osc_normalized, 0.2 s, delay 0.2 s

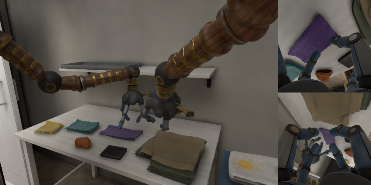R 491 -355 229, 54 29 -79, -55 83 -7, 46, tips 0 -33 179, 33 0 179, 0 33 179, -33 0 179. L 674 -108 116, 1 5 -100, 3 -100 -5, 42, tips 0 31 179, 146 0 157, 0 -30 179, -143 0 160. Base. Camera -216 -629 545, 85 45 -25, 46 -89 -3

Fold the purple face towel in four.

[-0.022, -0.014, 0.001, 0.000, 0.000, 0.000, 0.53, 0.000, 0.000, 0.000, 0.000, 0.000, 0.000, 0.000, 0.000, 0.000, 0.000, 0.000, 0.000, 0.019, -0.030, -0.101, 0.000, 0.000, 0.000, 0.57, 0.000, 0.000, 0.000, 0.000, 0.000, 0.000, 0.000, 0.000, 0.000, 0.000, 0.000, 0.000, 0.000, 0.000, 0.000]
